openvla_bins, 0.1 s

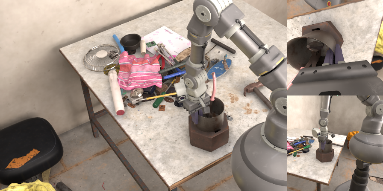R 213 94 1750, 11 72 68, -85 42 -31, 8. Camera 2104, -8 -74 -67

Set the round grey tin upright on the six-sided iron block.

128 128 128 128 128 128 69
